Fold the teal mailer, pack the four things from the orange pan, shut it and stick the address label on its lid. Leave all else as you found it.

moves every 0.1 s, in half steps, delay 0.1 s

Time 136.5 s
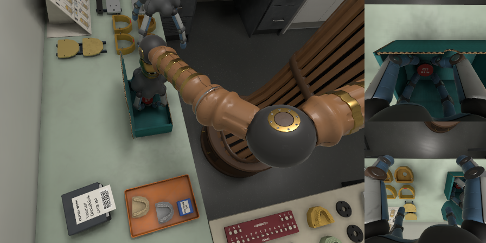C565 R491647406500600500447500415196t500390679i610500679m500609679r390500679e531562502 L483688355492600498584506447051t500536679i535501678m500465678r464500679e550579280

L502482498i500499501
L504460498
L504438498e497466490
L506420499e495456487
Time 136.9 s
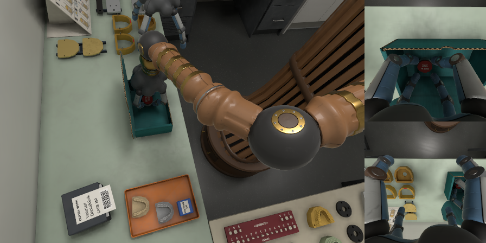C565 R491647406500600500447500415196t500390679i610500679m500609679r390500679e531562502 L484681355491600498584506447051t500536679i536500679m500465678r464500679e550574278

L513410490500498500500e501454478
L519416476e508456467
L525444445500494498500e522468448
L530480413500490496500e539488430
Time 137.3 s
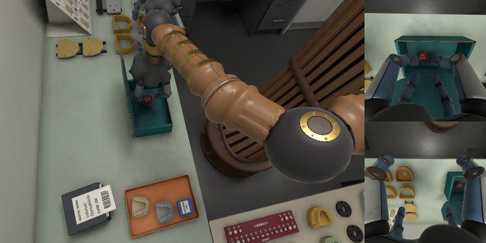C565 R491647407500600500447500415196t500390679i610500679m500609679r390500679e531562502 L487664349491600498586507449051t500535679i536500679m500465678r464500679e553564269

L532496397502488496500e545498427
L533500395500488498500e551496426
L532500397500490498500e548496435
L532498401500490498500e552498438
